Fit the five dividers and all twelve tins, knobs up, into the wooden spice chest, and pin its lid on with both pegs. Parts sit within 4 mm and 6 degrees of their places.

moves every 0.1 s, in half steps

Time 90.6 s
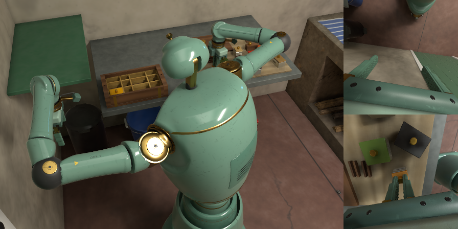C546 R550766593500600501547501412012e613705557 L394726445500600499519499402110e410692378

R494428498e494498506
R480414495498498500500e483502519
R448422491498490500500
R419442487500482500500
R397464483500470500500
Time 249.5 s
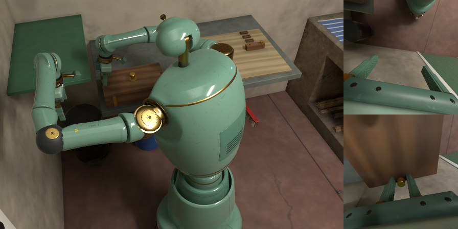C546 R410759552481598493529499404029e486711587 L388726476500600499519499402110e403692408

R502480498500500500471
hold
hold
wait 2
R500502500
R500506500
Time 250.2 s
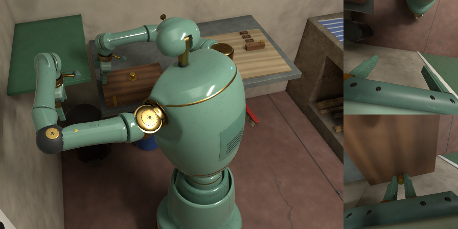C546 R410756552481598493529498404017e486710587 L388726476500600499519499402110e403692408

R502510500
R502510500
hold
hold
R500500500
hold
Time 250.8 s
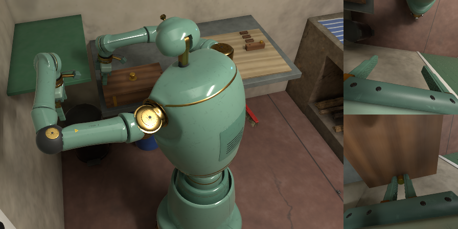C546 R410759552482598493529498404017e486711587 L388726476500600499519499402110e403692408

hold
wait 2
R502500500500500502515
R502500500500500502512
hold
hold
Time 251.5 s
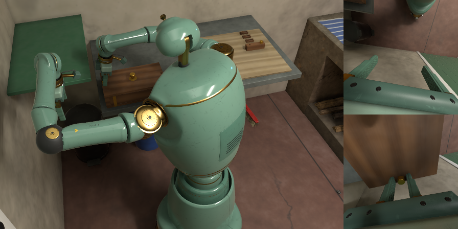C546 R410759552481598493529498404029e486711587 L388726476500600499519499402110e403692408

R500494498
R500478498
R504460500
R519450509
R541450519
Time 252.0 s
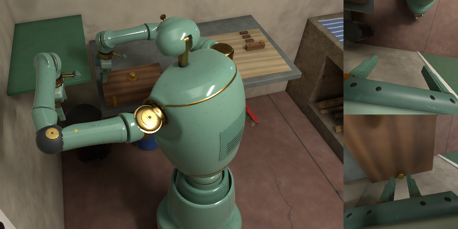C546 R412752552481598493529499404029e487707588 L388726476500600499519499402110e403692408

R570460533
R593474544502500498500
R607488551e584496569
R607496551500500496504
R609500551500500494500
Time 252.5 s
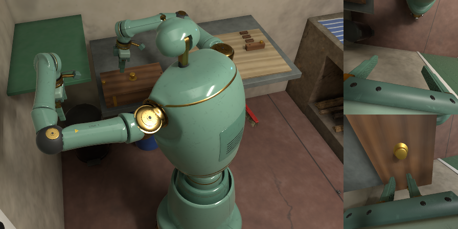C546 R434746563481598494528499404030e506704604 L388726476500600499519499402110e403692408

R609498551500500494500
R611500549500500494500
R611500551500500494500
R609500551
R609500551502500494500
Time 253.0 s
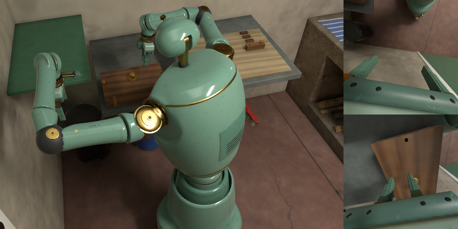C546 R462746577484598494528499404033e534704614 L388726476500600499519499402110e403692408

R611500551
R609502551500502494500
R609502551500502494500
R609500551
R609500551502500494500
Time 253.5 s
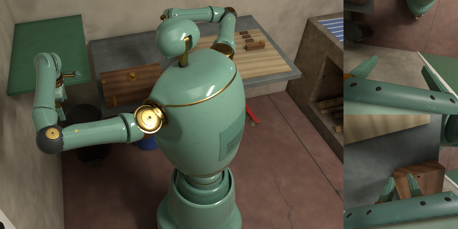C546 R489746590486599495527499404033e565706613 L388726476500600499519499402110e403692408

R611500551
R609500551502500494500
R611500551
R609500551500500494500
R611500551
